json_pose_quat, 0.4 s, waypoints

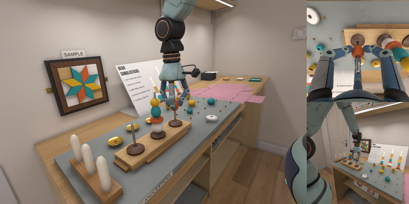R 407 -2 925, -1 0 -100, 50 87 0, 29, tips 0 -23 146, 20 12 146, -19 11 146. Base. Camera 87 421 1109, 68 -67 -31, -72 -69 -9
{"arm": {"position": [0.407, -0.002, 0.925], "rotation": [0.004, -0.258, -0.966, -0.002], "gripper": 0.029, "thumb": [0.000, -0.023, 0.146], "index": [0.020, 0.012, 0.146], "middle": [-0.019, 0.011, 0.146]}, "base": [0.000, 0.000, 0.000]}

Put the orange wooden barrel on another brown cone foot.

{"arm": {"position": [0.406, -0.002, 0.899], "rotation": [0.002, -0.258, -0.966, -0.002], "gripper": 0.038, "thumb": [0.000, -0.029, 0.146], "index": [0.024, 0.015, 0.146], "middle": [-0.024, 0.013, 0.146]}}
